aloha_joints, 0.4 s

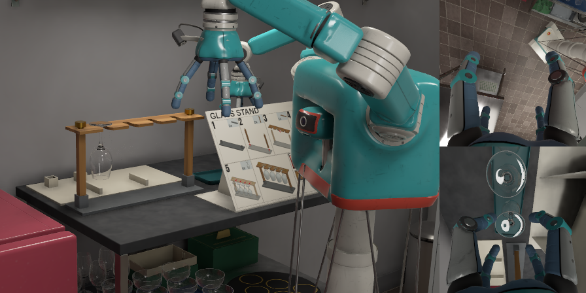R joints 65 139 -93 114 112 -65 -91, 160 -634 198, 0 0 -100, 29 96 0, 72, tips 0 -43 123, 43 0 123, 0 43 123, -43 0 123. L joints 104 80 -70 84 -69 115 -58, 435 398 436, 0 0 -100, 0 -100 0, 126, tips 0 73 123, 73 0 123, 0 -73 123, -73 0 123. Torso joints 514. Base. Camera 679 1633 656, -19 -95 -23, -98 19 3
[1.818, 1.395, -1.219, 1.470, -1.202, 1.999, -1.006, 1.00, 0.000, 0.073, 0.123, 0.073, 0.000, 0.123, 0.000, -0.073, 0.123, -0.073, 0.000, 0.123, 1.129, 2.427, -1.631, 1.988, 1.947, -1.140, -1.584, 0.57, 0.000, -0.043, 0.123, 0.043, 0.000, 0.123, 0.000, 0.043, 0.123, -0.043, 0.000, 0.123, 0.514, 0.000, 0.000, 0.000]

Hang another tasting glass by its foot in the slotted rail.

[1.818, 1.395, -1.219, 1.470, -1.201, 1.999, -1.006, 1.00, 0.000, 0.073, 0.123, 0.073, 0.000, 0.123, 0.000, -0.073, 0.123, -0.073, 0.000, 0.123, 1.115, 2.376, -1.692, 1.971, 1.926, -1.061, -1.579, 0.57, 0.000, -0.042, 0.123, 0.043, 0.000, 0.123, 0.000, 0.043, 0.123, -0.043, 0.000, 0.123, 0.514, 0.000, 0.000, -0.001]
